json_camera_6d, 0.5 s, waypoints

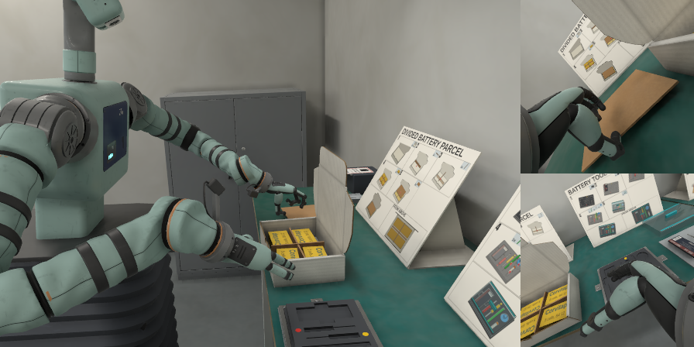R 10 146 751, 24 24 94, 85 42 -32, 81, tips 13 -10 103, 18 89 104, 3 90 105. L 100 116 1273, 34 90 28, -93 37 -6, 28, tips 13 -11 93, 13 -68 93, 5 -37 62. Base. Camera 463, -4 -97 -25
{"right": {"position": [0.010, 0.146, 0.751], "rotation": [0.476, -0.874, 0.101, 0.846, 0.423, -0.324], "gripper": 0.081, "thumb": [0.013, -0.010, 0.103], "index": [0.018, 0.089, 0.104], "middle": [0.003, 0.090, 0.105]}, "left": {"position": [0.100, 0.116, 1.273], "rotation": [0.162, 0.242, -0.957, -0.927, 0.370, -0.063], "gripper": 0.028, "thumb": [0.013, -0.011, 0.093], "index": [0.013, -0.068, 0.093], "middle": [0.005, -0.037, 0.062]}, "base": [0.000, 0.000, 0.000]}

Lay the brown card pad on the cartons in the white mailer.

{"right": {"position": [0.010, 0.146, 0.751], "rotation": [0.476, -0.874, 0.101, 0.846, 0.424, -0.324], "gripper": 0.081, "thumb": [0.013, -0.010, 0.103], "index": [0.018, 0.089, 0.104], "middle": [0.003, 0.090, 0.105]}, "left": {"position": [0.114, 0.136, 1.280], "rotation": [0.162, 0.242, -0.957, -0.927, 0.370, -0.063], "gripper": 0.028, "thumb": [0.013, -0.011, 0.091], "index": [0.013, -0.068, 0.091], "middle": [0.005, -0.037, 0.062]}, "base": [0.000, 0.000, 0.000]}
